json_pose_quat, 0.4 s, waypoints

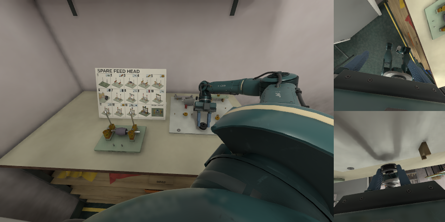R 266 -480 888, -46 54 -70, -74 -67 -3, 40. L 305 177 1165, 0 0 -100, 0 -100 0, 110. Base. Head -42 40. Camera 92 -57 1330, 57 -51 -64, -67 -74 0
{"right": {"position": [0.266, -0.480, 0.888], "rotation": [0.169, -0.847, 0.366, 0.346], "gripper": 0.040}, "left": {"position": [0.305, 0.177, 1.165], "rotation": [0.001, 1.000, 0.001, 0.000], "gripper": 0.110}, "base": [0.000, 0.000, 0.000], "head": [-0.735, 0.697]}

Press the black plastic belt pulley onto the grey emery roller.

{"right": {"position": [0.311, -0.408, 0.896], "rotation": [0.140, -0.952, 0.205, 0.181], "gripper": 0.001}, "head": [-0.732, 0.698]}
